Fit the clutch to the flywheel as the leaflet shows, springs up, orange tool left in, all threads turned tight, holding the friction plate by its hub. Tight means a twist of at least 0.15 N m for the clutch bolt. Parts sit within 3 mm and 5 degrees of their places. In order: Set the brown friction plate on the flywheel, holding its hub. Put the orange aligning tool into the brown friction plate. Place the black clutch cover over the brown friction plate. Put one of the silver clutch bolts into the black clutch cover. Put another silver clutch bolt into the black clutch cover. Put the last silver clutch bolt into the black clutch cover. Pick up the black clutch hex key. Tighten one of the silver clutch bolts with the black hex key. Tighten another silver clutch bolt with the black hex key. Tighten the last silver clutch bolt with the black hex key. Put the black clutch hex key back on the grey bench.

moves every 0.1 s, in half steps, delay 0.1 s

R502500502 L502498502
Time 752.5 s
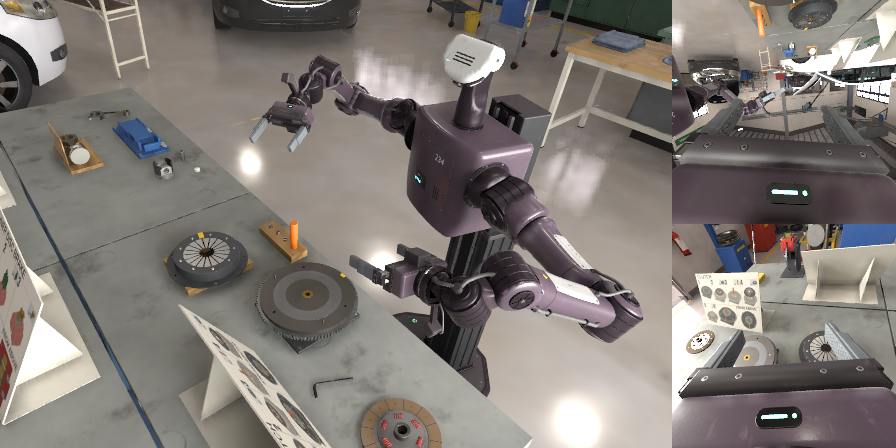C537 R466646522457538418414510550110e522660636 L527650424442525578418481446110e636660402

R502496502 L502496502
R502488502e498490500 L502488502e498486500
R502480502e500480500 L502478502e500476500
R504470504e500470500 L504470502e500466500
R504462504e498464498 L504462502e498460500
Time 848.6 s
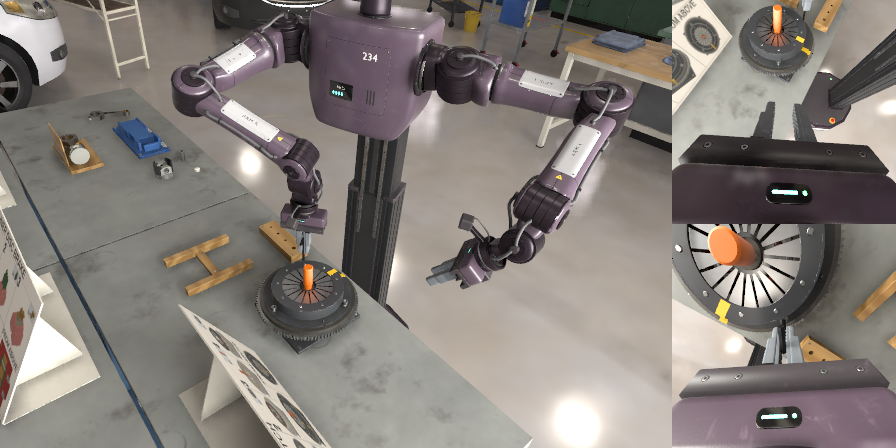C537 R490707490500600501405500531006e425607510 L562677438441574531546500589024e639592476

R498500502498612500500e495520512
R498500502500612500500e500502500
R498500502500612500500
R500500502500612500500e502498498
R500500502500612500500e502496496
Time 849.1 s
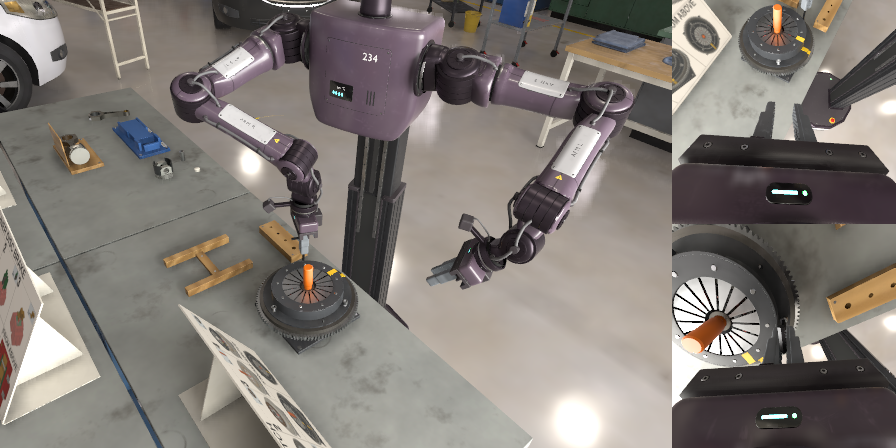C537 R489707490501600500483500598006e424612513 L562677438441574531546500589024e639592476

R500500504500612500500e504494494
R500500504498612500500
R500498504500612500500e502500498
R500498502500612500500e502498496
R500498502500612500500e502500498
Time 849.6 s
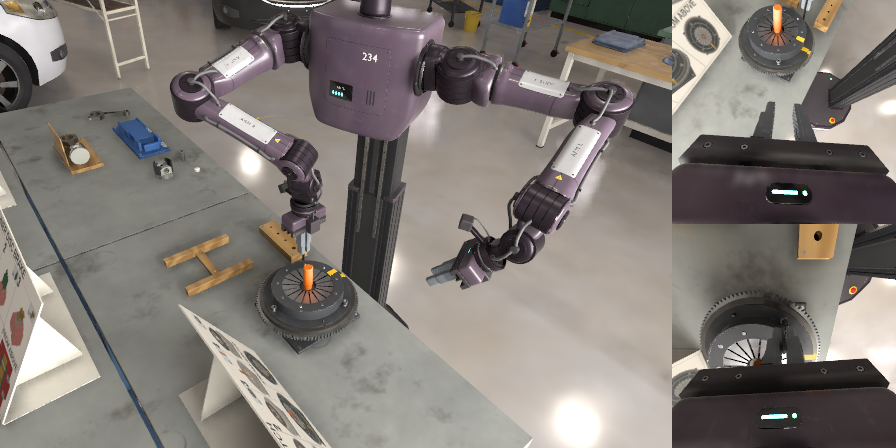C537 R489707490500600499572500570006e424611512 L562677438441574531546500589024e639592476

R500498504500604500500e502496496
R500492504
R500486504500496500500
R498490502500444500500
R498496502500406500500e503472488
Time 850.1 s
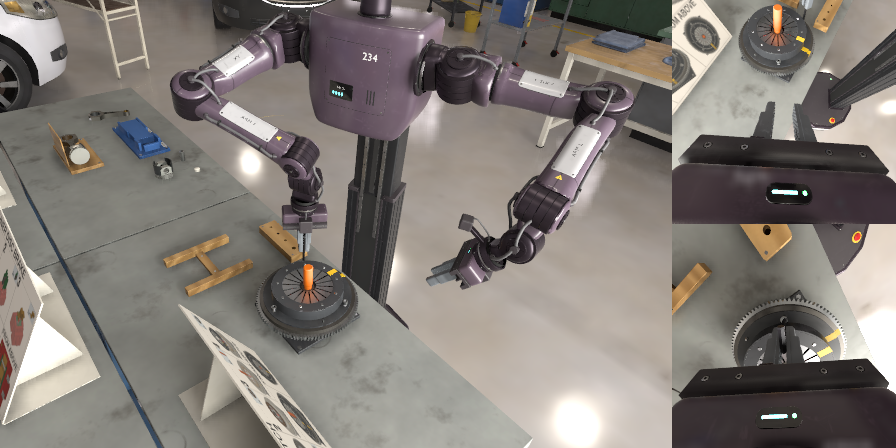C537 R490705490500600499598500520006e424610512 L562677438441574531546500589024e639592476

R500498502500390500500
R500500504500386500500
R500500504500386500500
R498498502500386500500
R498498502500388500500
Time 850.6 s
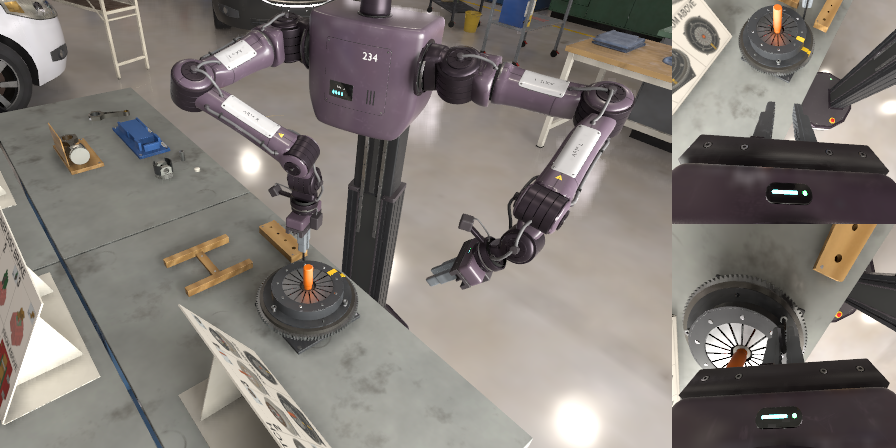C537 R489705490500600500530500595006e426603509 L562677438441574531546500589024e639592476

R500498502500388500500
R500498502500386500500
R500498502500386500500e517466483
R500498504500388500500
R500498502500388500500e521464484 Le496504496
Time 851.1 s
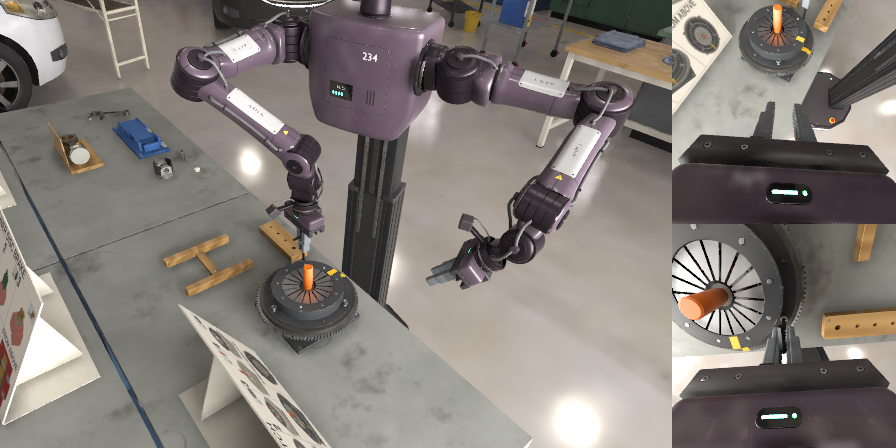C537 R489705490500600500429500571006e429595505 L562677438441574531546500589024e639592476

R500500502500388500500
R500500504500388500500e517478489
R498498504500388498500e506486497
R498498502500386498500e500500500
R500498502500386500500e506498497
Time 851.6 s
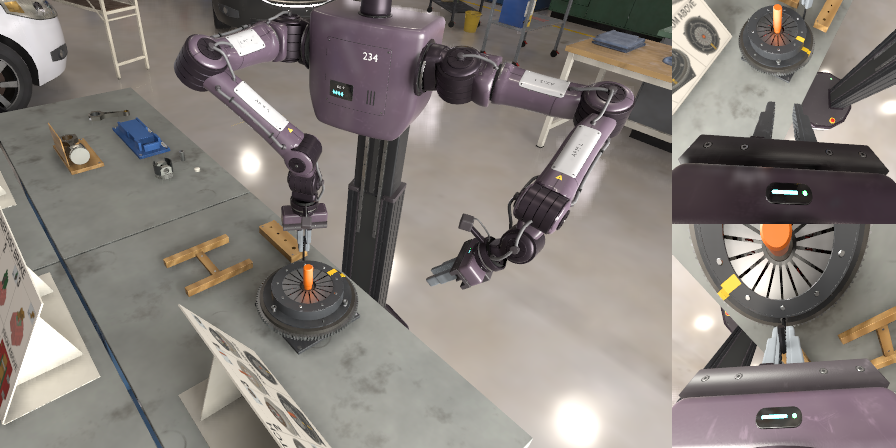C537 R489705490500600501405500470006e434588502 L562677438441574531546500589024e639592476

R500498502500388500500e506500497
R500498504500386500500e500502500
R500500504500386500500e502498498
R498500502500388500500e506494497
R500500502500388500500e500504500
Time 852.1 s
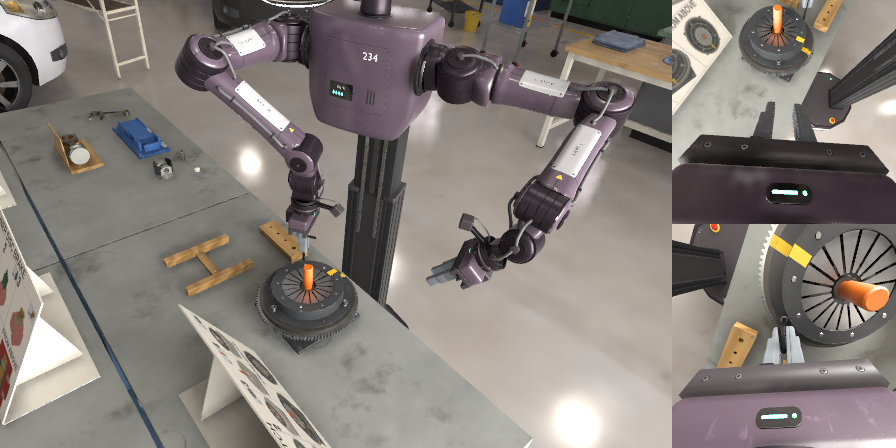C537 R490705490499600500483500402006e434588501 L562677438440574531546500589024e639592476

R500498504500388500500
R500498504500396500500
R500500502500434500500
R500504502
R498506502
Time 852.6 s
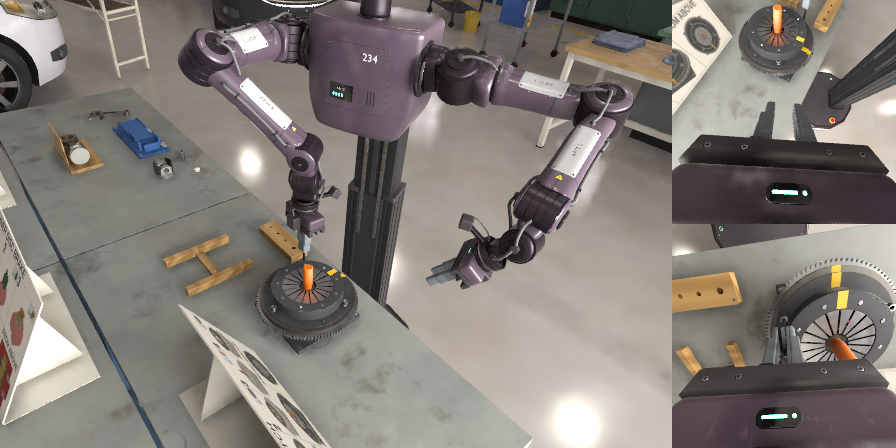C537 R490705490499600500561500421006e437584500 L562677438440574531546500589024e639593476

R498508502
hold
hold
hold
R500500504500546500500e475532512
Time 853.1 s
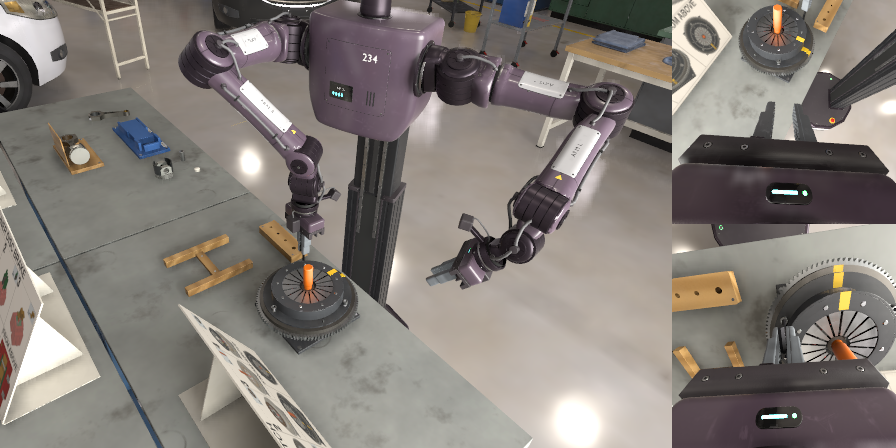C537 R490707490499600500561500421006e437585500 L562677438441574531546500589024e639593476

R500500502498594498500e460556523
R498500502498610498500
R500500502500610498500
R500498502500612500500
R500498502500612500500
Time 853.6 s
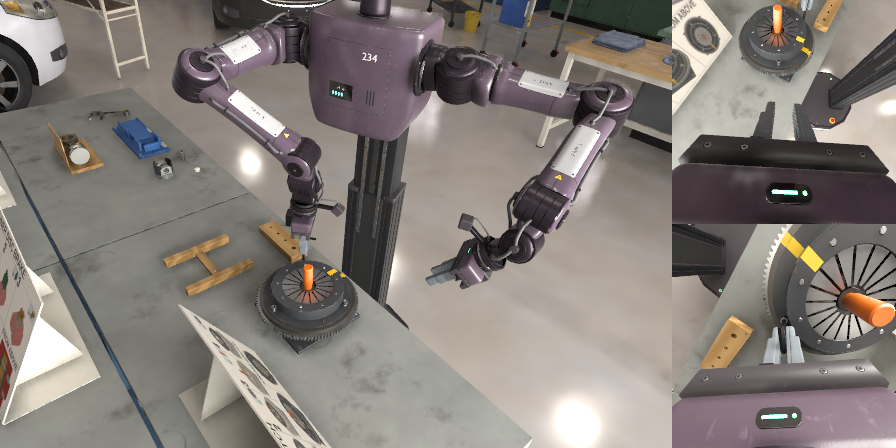C537 R489707490500600500477500403006e430596504 L561677438441574531546500589024e639592476

R500498502498610500500
R500498502498610500500
R500500502500610500500e491524511
R498500502500610500500
R498500502498610500500e491522513
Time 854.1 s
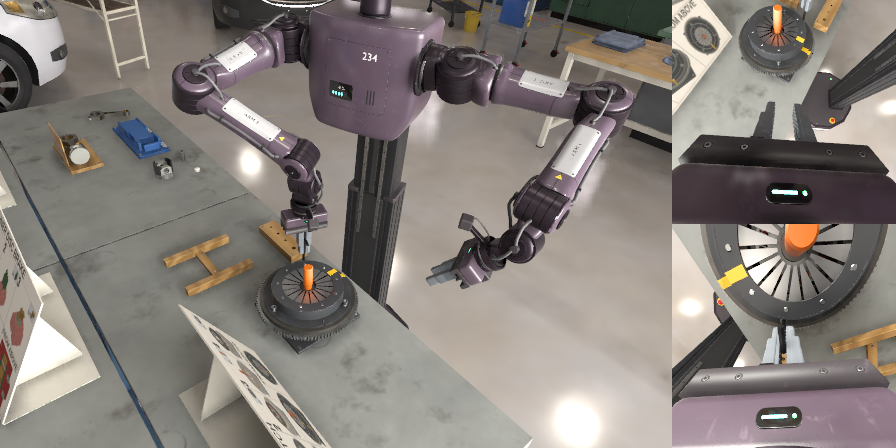C537 R490707490500600501404500473006e426605508 L562677438441574531546500589024e639592476

R498500502498612500500
R498500502500612500500
R498500502500610500500e497524512
R500500502498610500500e499514506
R500500502500610500500e500494496
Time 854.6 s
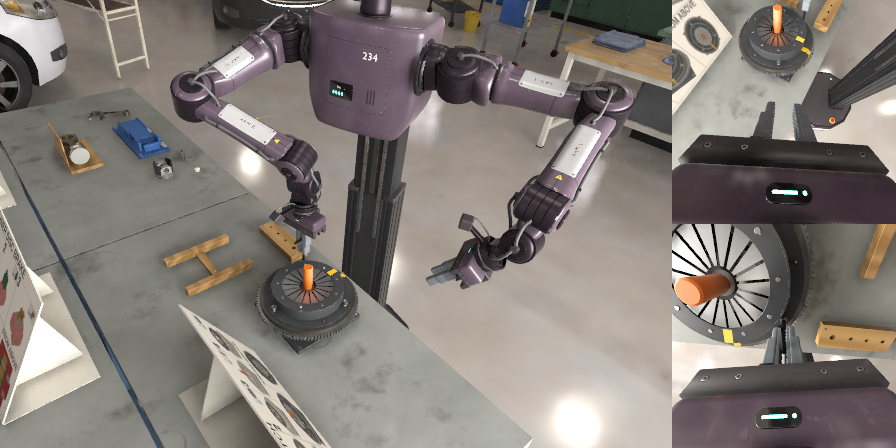C537 R489707490501600500431500572006e424612513 L562677438441574531546500589024e639592476

R498500502500610500500e502496496
R500500502500610502500e502500496
R500500504500610502500e502502498
R498498504500602500500
R498492504e495518512
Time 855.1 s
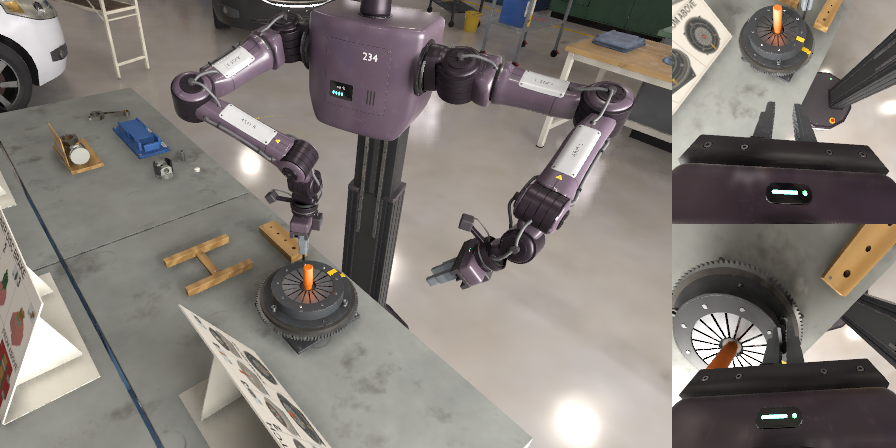C537 R490707490500600500528500596006e424612512 L562677438440574531546500589024e639592476

R498488504500496500500e500504502
R500490502500444500500e503484490
R500496502500408500500
R500498502500394500500
R500498502498392500500
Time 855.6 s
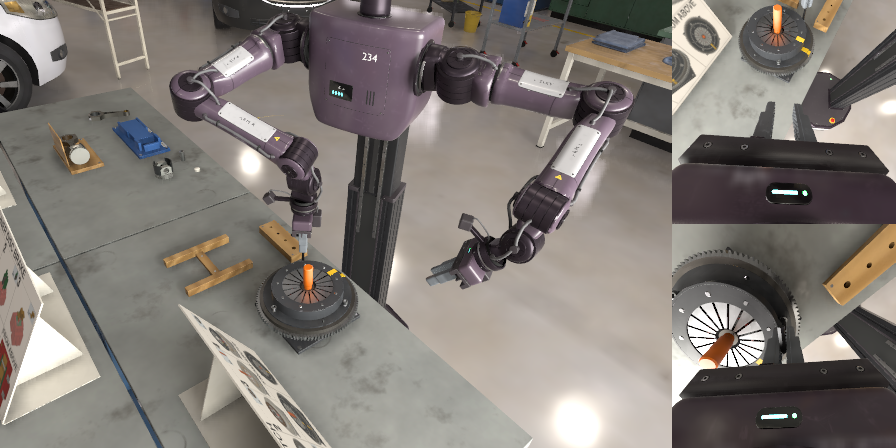C537 R489706490500600500493500600006e424611512 L562677438441574531546500589024e639592476

R500498502500392500500e507472485
R500498504500392500500
R500500504500392500500e511470483
R500500504500392500500
R500498502500392500500
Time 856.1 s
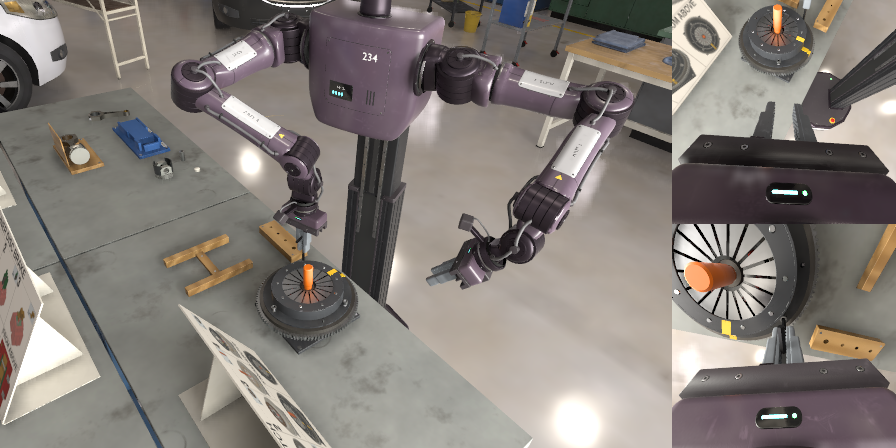C537 R489706490500600501415500553006e426604508 L562677438441574531546500589024e639592476

R500498502500392500500e511468485
R500498502500392498500
R500498502500392500500
R498498502500392500500e519464484
R500498504500392500500
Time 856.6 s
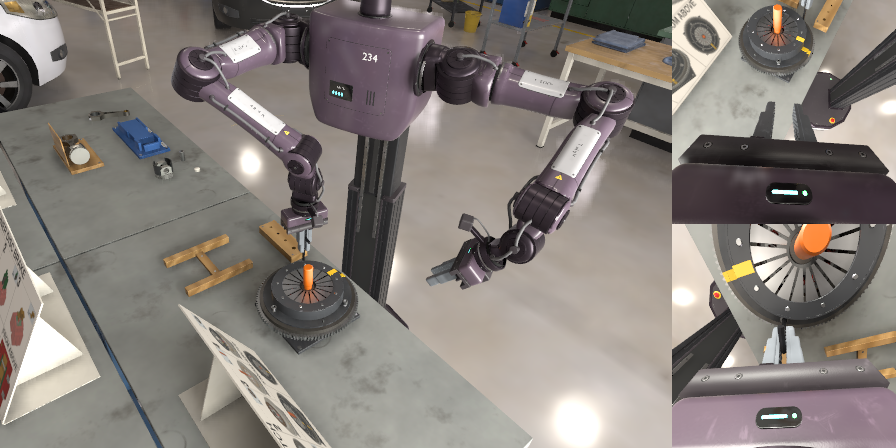C537 R490705490499600500417500444006e430595504 L562677438441574531546500589024e639592476

R500500504500392500500
R500500504500392500500e515480491
R500498502500392498500e506488497
R498498504500392500500e506490497
R498498502500392500500e500502500
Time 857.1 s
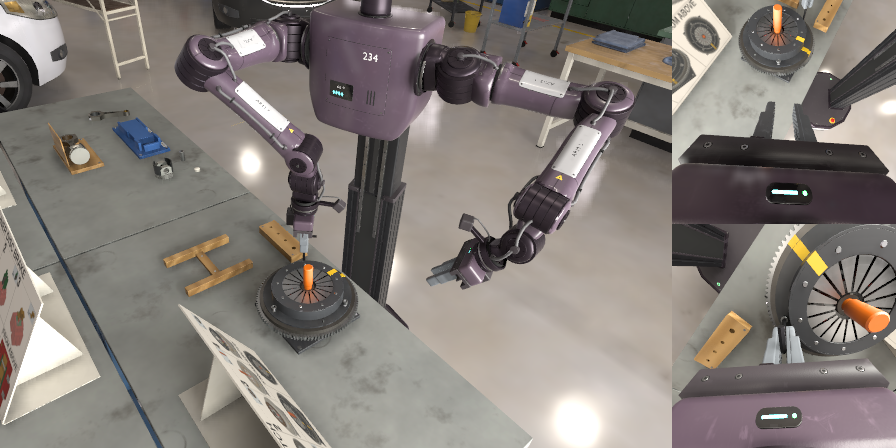C537 R490705490499600500506500400006e434588501 L562677438440574531546500589024e639592476

R500500502500398500500
R500502502500438500500e506496497
R500502502500480500500
R498506504
R498508504
